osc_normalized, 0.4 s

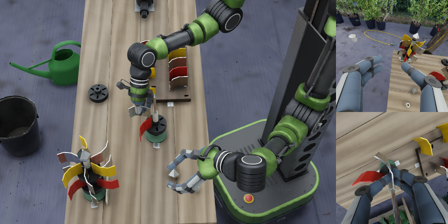R 560 -85 158, -13 -6 -99, -67 -74 13, 0, tips 0 -7 144, 12 7 146, -12 6 146. L 622 303 373, 78 -28 -56, -34 -94 0, 40, tips 0 29 145, 12 -28 147, -12 -28 147. Base. Camera 873 844 1543, -23 -52 -82, -91 41 -1

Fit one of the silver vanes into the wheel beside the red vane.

[0.002, 0.004, -0.041, 0.000, 0.000, 0.000, 1.00, 0.000, 0.000, 0.000, 0.000, 0.000, 0.000, 0.000, 0.000, 0.000, 0.000, 0.000, 0.000, 0.000, 0.000, 0.000, 0.37, 0.000, 0.000, 0.000, 0.000, 0.000, 0.000, 0.000, 0.000, 0.000, 0.000, 0.000, 0.000]
